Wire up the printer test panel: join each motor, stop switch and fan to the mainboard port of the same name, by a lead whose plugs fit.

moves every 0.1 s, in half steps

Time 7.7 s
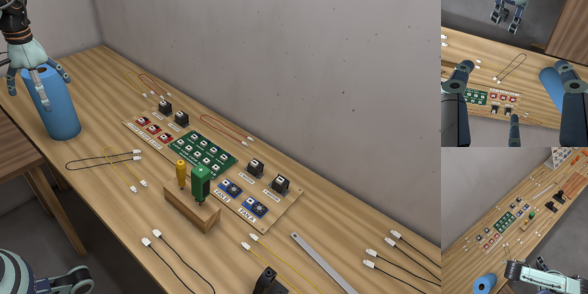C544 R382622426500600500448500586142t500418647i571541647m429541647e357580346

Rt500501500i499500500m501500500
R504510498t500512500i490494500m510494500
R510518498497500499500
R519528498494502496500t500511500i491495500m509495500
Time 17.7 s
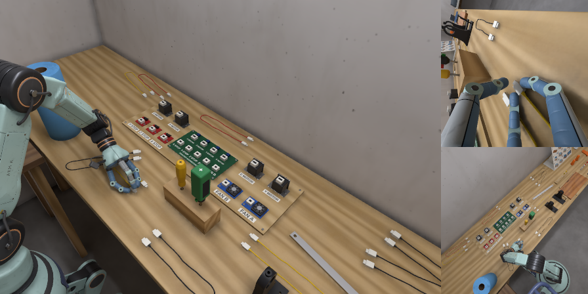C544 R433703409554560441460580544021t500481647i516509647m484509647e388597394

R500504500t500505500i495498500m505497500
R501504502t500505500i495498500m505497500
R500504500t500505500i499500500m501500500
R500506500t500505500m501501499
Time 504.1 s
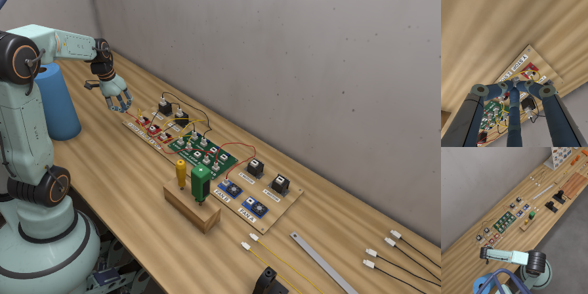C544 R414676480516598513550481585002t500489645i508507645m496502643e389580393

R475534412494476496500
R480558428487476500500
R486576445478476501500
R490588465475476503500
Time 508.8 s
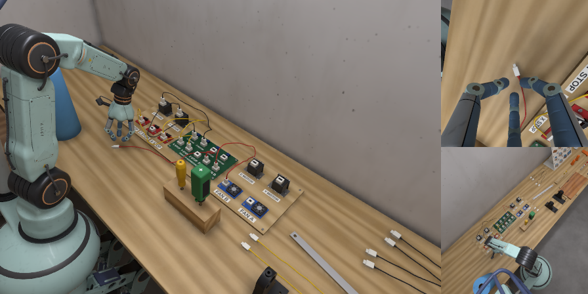C544 R412693461476595482572530562022t500481647i517509647m483509647e395583409

R513492500491530519500
R513496500492530521500
R513498500492530521500
R513500499490530522500
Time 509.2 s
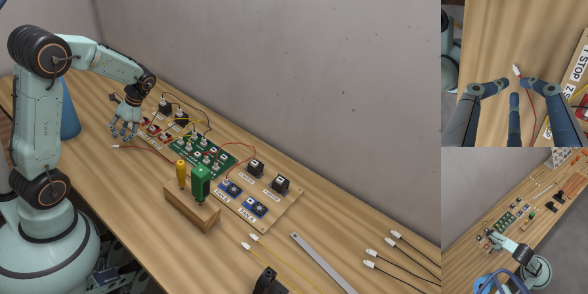C544 R415692461457589484578545543022t500481647i517509647m483509647e400586413

R513504499491528524500
R509510500489526525500
R506514499488524527500
R502514499490524527500
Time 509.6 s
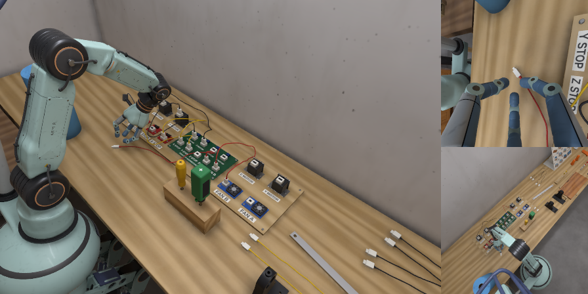C544 R416693461439578488575562523022t500481647i517509647m483509647e408590419

R502512499491524528500
R499514498489522529500
R499516498491520528500
R497526499495514518500
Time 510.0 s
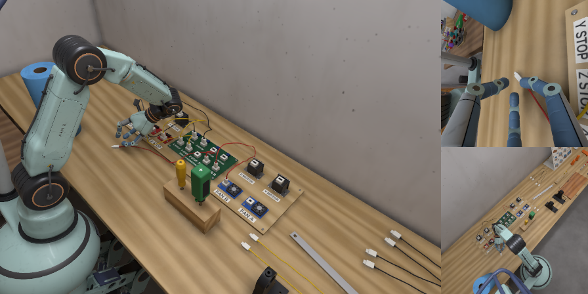C544 R416695461422563494563578506023t500481647i517509647m483509647e417596423

R493534499
R493524499
R496510500500500500500
hold
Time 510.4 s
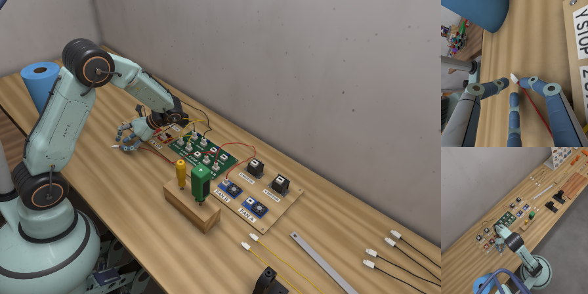C544 R414700461420560496560580504023t500481647i517509647m483509647e419598425

R500502500
hold
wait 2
R498500501
R494502501
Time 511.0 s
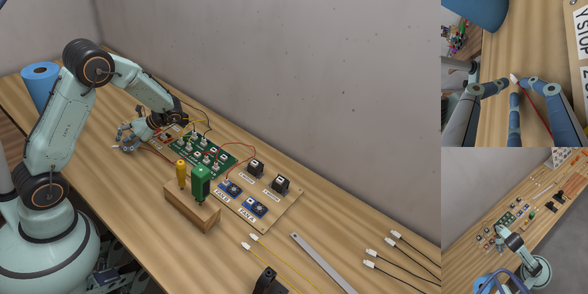C544 R414701461420560496560580504023t500481647i517509647m483509647e419598426

R491504500
R488504499
R488502499
R489502501
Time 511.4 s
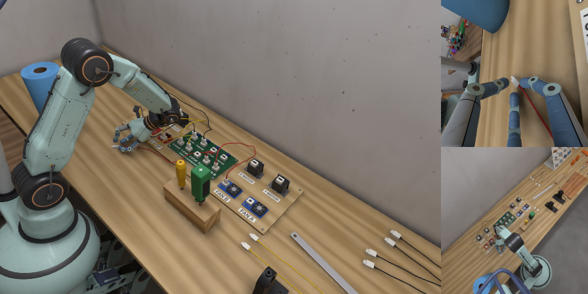C544 R412701461420560496560580504023t500481647i517509647m483509647e419598426

R489504501
R489504501
R490504498
R490504498
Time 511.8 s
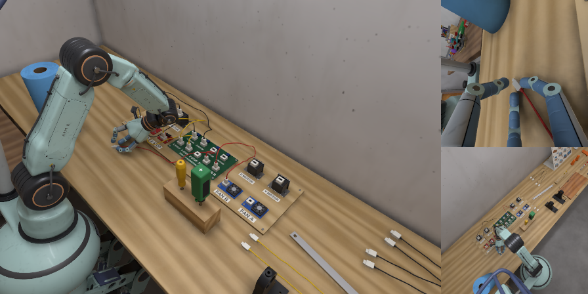C544 R409702461420560496560580504023t500481647i517509647m483509647e418598426

R489504501
R491504500
R496506500
R500506500
